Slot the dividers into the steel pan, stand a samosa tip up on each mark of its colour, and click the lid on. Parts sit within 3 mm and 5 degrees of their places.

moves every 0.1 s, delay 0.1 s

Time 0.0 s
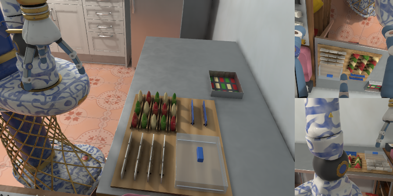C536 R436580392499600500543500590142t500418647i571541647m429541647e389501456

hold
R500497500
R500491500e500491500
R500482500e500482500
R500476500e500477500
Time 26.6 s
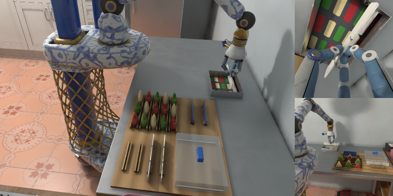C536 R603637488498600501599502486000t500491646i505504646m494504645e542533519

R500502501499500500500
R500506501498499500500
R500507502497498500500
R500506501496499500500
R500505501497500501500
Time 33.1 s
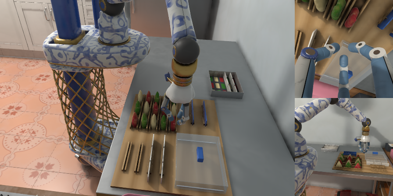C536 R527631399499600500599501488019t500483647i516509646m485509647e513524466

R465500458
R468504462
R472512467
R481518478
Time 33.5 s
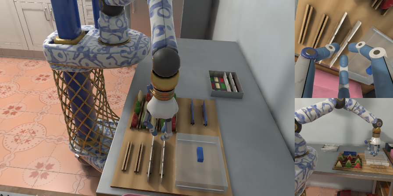C536 R512632382500600500599500488019t500483647i516509646m485509647e504532454

R491519490
R498514498
R501507500
R501502500500499500500
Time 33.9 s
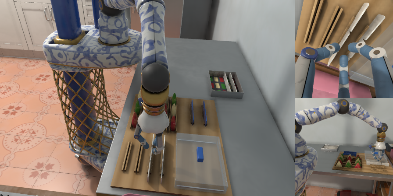C536 R507639376500600500599500488019t500483647i516509646m485509647e500540449

hold
R500500500500500500500
hold
R500503500
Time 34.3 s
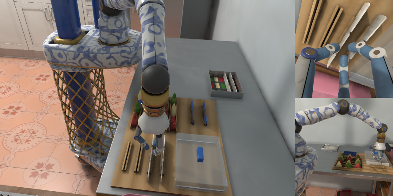C536 R507640376500600500599500488019t500483647i516509646m485509647e500540448

R500510500
R500517500500501499500t500506500i496498500m504498500
R500519500
R500514500t500506500i496498500m504498500
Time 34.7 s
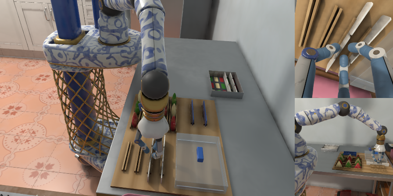C536 R507645376500600500599500487016t500485647i514508646m486508647e500543448

R499507500t500506500i496497500m504497500
Rt500506500i496497500m504497500
Rt500501500i496497500m505497500
Rt500500499i501500500m505497500
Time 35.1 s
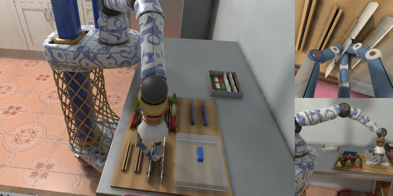C536 R507647376501600500599499487007t500490648i511506647m489506647e500545447

Ri501500499m506496499
Rt500507497i494496497m506496497
Rt500516492i483490489m516490488
Rt500524486i474485481m524485479
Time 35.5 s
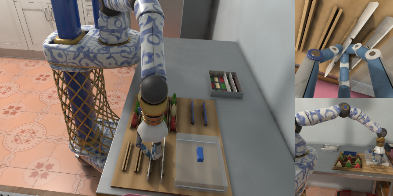C536 R507647376501600500599499487003t500490647i509506646m494505647e500545447

R500495500t500525484i474484479m526483476
R501487500i476484480m524483478
R501475501i475484480
R501462501
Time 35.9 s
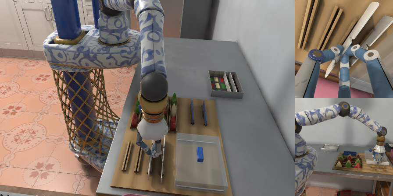C536 R507644376500600500599500487000t500492646i506505645m495505646e500544447

R506460508e506473514
R516468521e514471521
R526480533
R531491540
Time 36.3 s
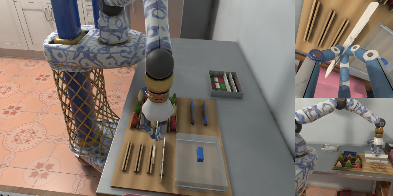C536 R512630382501600499599499487000t500492647i506505645m495505646e502532453

R533498543
R534500544
R535500545500500501500
R535500545m523482479
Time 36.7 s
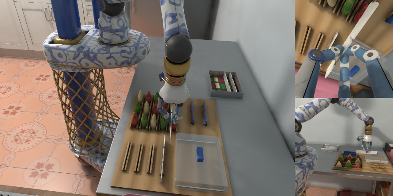C536 R526628399500600499599500487000t500492647i506505645m495505646e510522465

R534500544
R534500544e517492529
R534500544m525484478e517494530
R535499545
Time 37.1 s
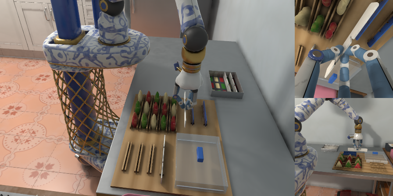C536 R541629418500600499599500487000t500492647i506505645m495505646e518517478

R534499544501500501500
R534500544
R535500544
R534500544i475484479
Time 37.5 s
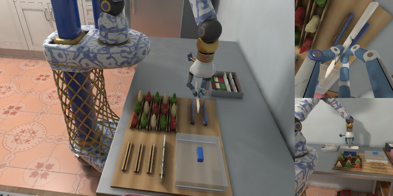C536 R555628437498600499599501488000t500492647i506505645m495505646e524514491

R534500544
R534500544
R534500544
R534500544e511506528
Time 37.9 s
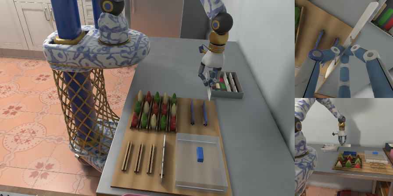C536 R570628455498600499599502487000t500492647i506505645m495505646e528514502

R534499544e511508528
R534500545e510509526
R534500545501499500500e510510524
R534500544
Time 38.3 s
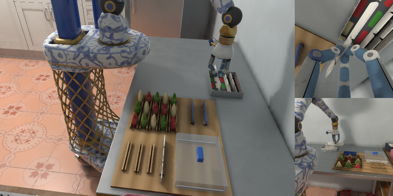C536 R584628474498600499599502488000t500492647i506505645m495505646e533518514

R530506538500500500500
R523516529
R514522518
R506522507
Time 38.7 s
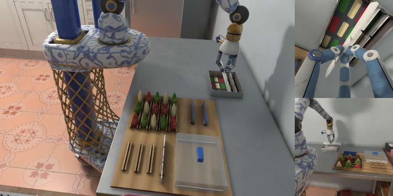C536 R596633488497600499599503488000t500492647i506505645m495505646e537524522

R501516501
hold
hold
hold
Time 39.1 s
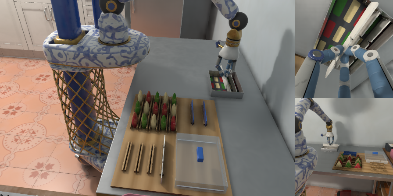C536 R596638489498600499599502488000t500492647i506505645m495505646e540528522

hold
R499501499
R498503499499501500500
R498504500
R499504501498500501500
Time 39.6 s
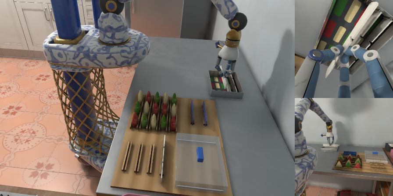C536 R596639489498600499599502487000t500492647i506505645m495505646e540528522

R500505501
R500506500499500500500
R500505501
R500502502
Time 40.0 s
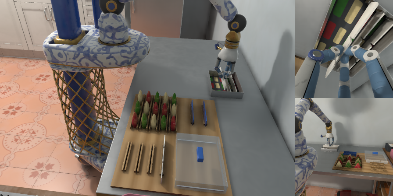C536 R596641489497600497599502487000t500492647i506505645m495505646e540530523

R500501501502500500500
R500502499504500500500
R500502498
R500502499
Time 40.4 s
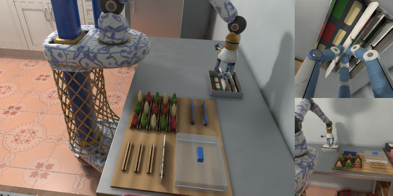C536 R596642489497600500599503487000t500492647i506505645m495505646e541530521

R500506500
R500512499
R500515499
R499514500
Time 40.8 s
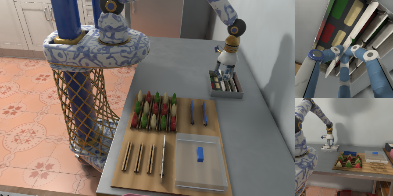C536 R596646489497600500599503487000t500492646i506505645m495505646e542532520

R500508500
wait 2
Rt500518489i481488485m520487484
Rt500506497i493495496m507495496
Rt500499500i501500500m499500500
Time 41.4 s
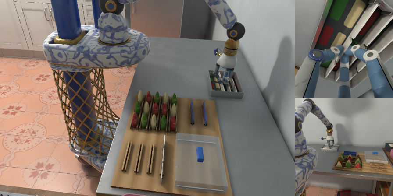C536 R596649489497600500599503487000t500492647i506505645m495505646e543535520

Rt500499500i501501500m499501500
R499501500t500499500i501501500m499501500
Rt500498499i502501499m498501499
Rt500496499i503501499m497501499
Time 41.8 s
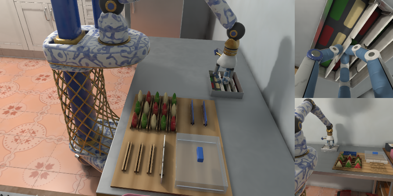C536 R596649489497600500599503487004t500489647i507506646m493507647e542534520

R500500500m497501499
Rt500498500i503501500m497501500
Ri501500500
Ri501500501m498500500
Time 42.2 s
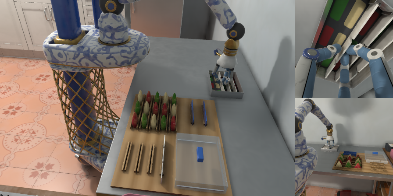C536 R596649489497600500599503487010t500486646i510508645m491508646e543535520

Rm498500500
R500499500i501500501m498499500
Ri501500501m498500501
R500499500
R500499500i501500501
R500498500
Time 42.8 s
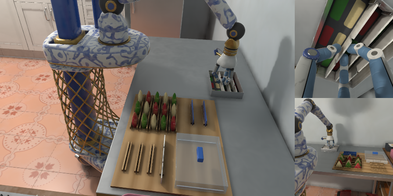C536 R596649489497600500599503487013t500486646i512508646m488508646e542534520

R500498500
R500497500
R500490500
R499481500t500497500i503501500m498501500
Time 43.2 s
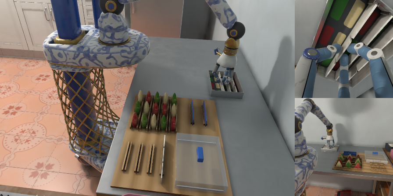C536 R596648489497600500599503487013t500486646i512508647m487508647e542534520

R499468499
R497460495t500497500m498501500
R487468481e488478495
R476482465500500500500e489482486
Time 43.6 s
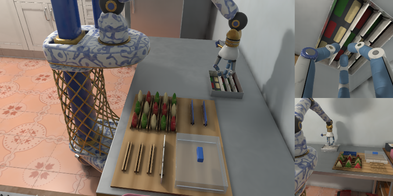C536 R595636488498600500599502487018t500483646i515509647m486509647e539526520

R471493456e491487479
R469498453
R468500453500500500500
R468500452
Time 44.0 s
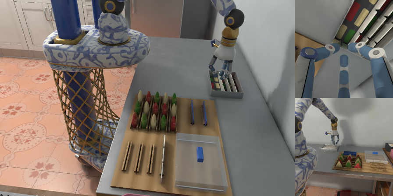C536 R584631472498600500599502487019t500482646i515509647m485509647e534520513

R468499453
R468500453
R468500453499500500500
R468500453e491501474
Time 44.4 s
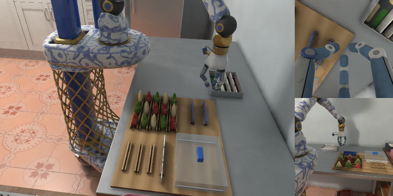C536 R571631452498600501599502488019t500482646i515509647m485509647e530518500

R468500453e491503474
R468500453e490504472
R468500453e489505470
R468500453e488506470
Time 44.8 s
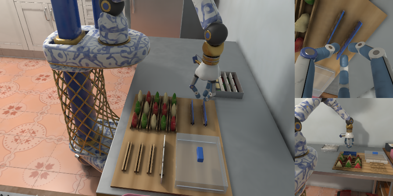C536 R557631432499600500599501487019t500482646i515509647m485509647e526519488

R468499454e487508470
R468500454500500499500e486510471
R469500453
R468500453
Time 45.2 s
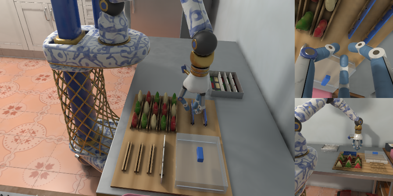C536 R543631413499600501599501487019t500482646i515509647m485509647e520522475

R468499453499500500500
R468500454
R469500454
R469501454
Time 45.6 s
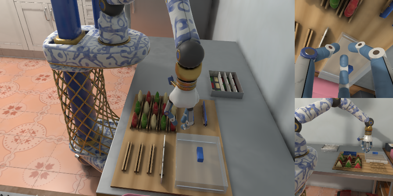C536 R530631393500600501599501487019t500482646i515509647m485509647e513529462

R473507460
R478515468
R488519482
R496518493
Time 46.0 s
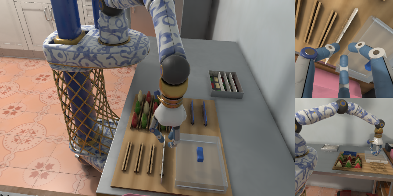C536 R518634376500600501599500487019t500482646i515509647m485509647e504541450

R500511499
hold
hold
hold
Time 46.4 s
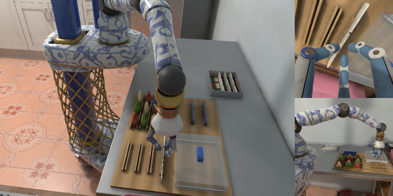C536 R517640375500600500599500487019t500482646i515509647m485509647e503545448

hold
R500507500499499499500
R500515500t500503500i497498500m502498500
R500519500t500505500i495497500m504497500
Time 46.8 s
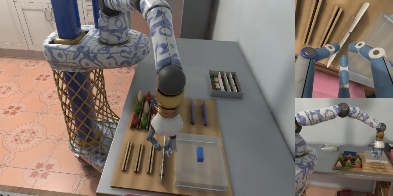C536 R517640375500600500599500488019t500482646i515509647m485509647e503545448

R500517500
R500511500t500505500i495497500m505497500
Rt500505500i495497500m505497500
Rt500505500i495497500m505497500
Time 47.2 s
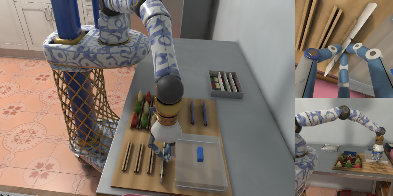C536 R517647375501600499599499488009t500487646i511506647m489506647e503549447

Rt500499500i494497500m501500500
Rt500505497i494496496m506496496
Rt500514492i484490488m516490488
Rt500522487i476485479m525485480
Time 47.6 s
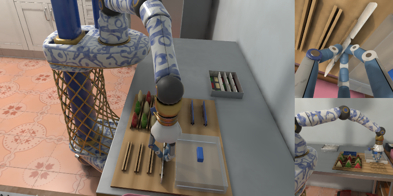C536 R517647375501600499599499488003t500488647i506505648m492505647e503549447

Rt500523485i474484476m526484478
R500498500t500522486i475484478
R500492500
R501482500
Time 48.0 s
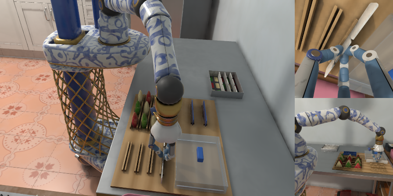C536 R517647375501600499599499488000t500491646i505504645m494504645e503549447

R501468501
R502458504e504475510
R509462516
R519474531
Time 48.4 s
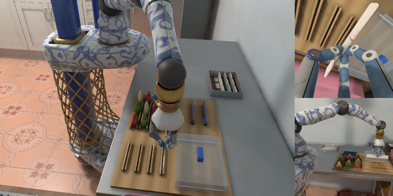C536 R518633376501600499599499488000t500491646i505504645m494504645e504541450

R526487542
R529496547501500501500
R530500549
R530500549
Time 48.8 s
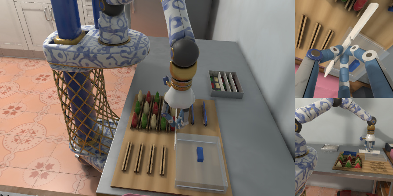C536 R529628393500600499599500488000t500491646i505504645m494504645e511528462

R530499549
R529500548
R529500548e516488532
R530500548501501501500
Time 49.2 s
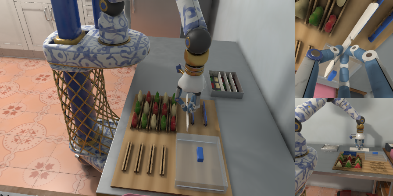C536 R542629414500600499599500488000t500491646i505504645m494504645e517519475

R530500549
R530500548
R530499548
R530499549
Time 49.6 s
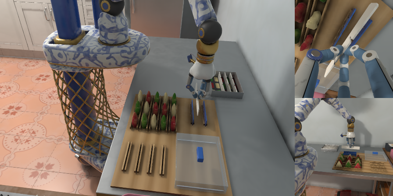C536 R554628434499600499599501487000t500491646i505504645m494504645e523515489

R530500549
R529500549
R530500548501500501500
R530500548e510503530
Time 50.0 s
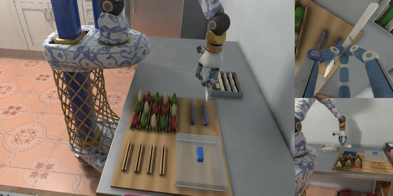C536 R567628455499600499599501487000t500491646i505504645m494504645e527513501

R530500549e509504530
R529500549e508505529
R529499548
R529501546501500500500
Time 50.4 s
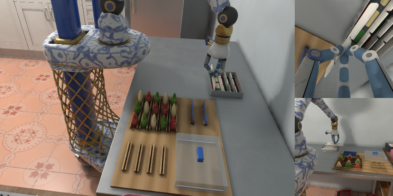C536 R580628475498600500599502487000t500491646i505504645m494504645e531515514

R523511538
R516520527
R509523514
R503520505
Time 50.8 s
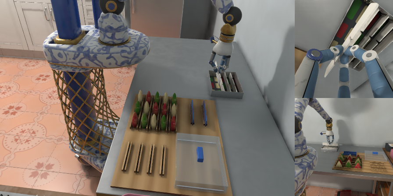C536 R589634489497600500599503487000t500491646i505504645m494504645e535520522

R500512500
hold
hold
hold
hold
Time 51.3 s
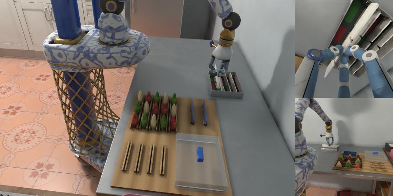C536 R589638490498600500599502487000t500491646i505504645m494504645e537523521

R501503501497499499500
R501506503494499498500
R501507503495499499500
R500506501
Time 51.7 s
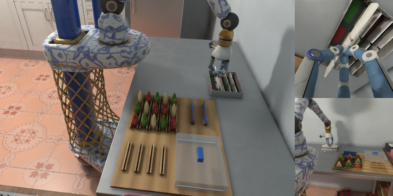C536 R589640490499600495599500488000t500491646i505504645m494504645e537523524

R500504500
R500502502
R500501501502500500500
R500502499504500499500
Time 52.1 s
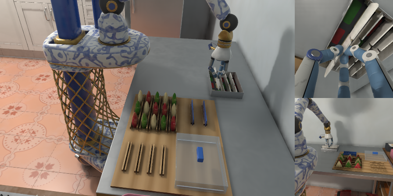C536 R589641491499600495599500489000t500491646i505504645m494504645e537525525

R500502498
R499502499
R499507500
R500512500
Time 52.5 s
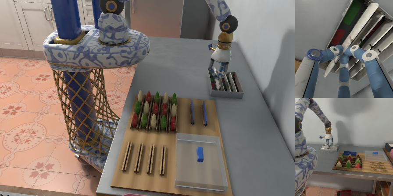C536 R589643490500600498599500489000t500491646i505504645m494504645e538525522

R500514499
R500513500
R500508500
R500503500
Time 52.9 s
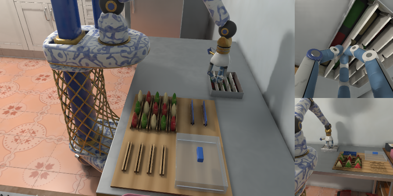C536 R589648490500600498599500489000t500491646i505504646m494504645e539528521

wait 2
Rt500511494i486491491m514492491
Rt500500499i499500500m501500500
R500500500t500499500i501500500m499500500
Rt500499500i501501500m499501500
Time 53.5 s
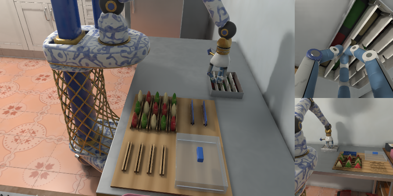C536 R589648490500600498599500489000t500490646i505504646m494504646e540528521

Rt500499499i501501499m499501499
Rt500498499i502501499m498501499
hold
Rt500498500
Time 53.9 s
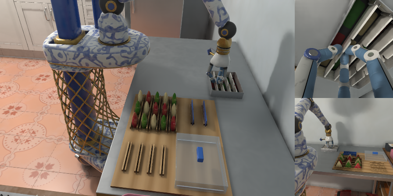C536 R589649490500600498599500489005t500488646i507506646m492506645e540528521

Rt500500501i502501500m498500500
Rt500500501i503501501m498501501
Rt500500501i504501501m497501502
R500499500t500499500
